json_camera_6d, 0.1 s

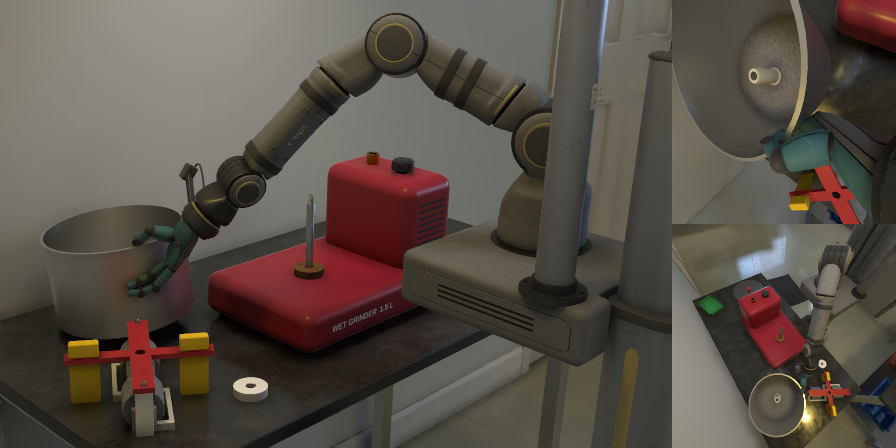R -321 59 1532, -93 24 -29, 2 81 58, 34, tips 35 40 72, 9 82 105, 3 92 105. Base. Camera 731, 4 -94 -33
{"arm": {"position": [-0.321, 0.059, 1.532], "rotation": [-0.374, -0.530, 0.761, 0.025, 0.815, 0.579], "gripper": 0.034, "thumb": [0.035, 0.040, 0.072], "index": [0.009, 0.082, 0.105], "middle": [0.003, 0.092, 0.105]}, "base": [0.000, 0.000, 0.000]}

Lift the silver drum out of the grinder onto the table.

{"arm": {"position": [-0.322, 0.058, 1.538], "rotation": [-0.367, -0.591, 0.718, 0.014, 0.769, 0.640], "gripper": 0.038, "thumb": [0.028, 0.037, 0.068], "index": [0.019, 0.084, 0.105], "middle": [0.004, 0.090, 0.105]}, "base": [0.000, 0.000, -0.001]}
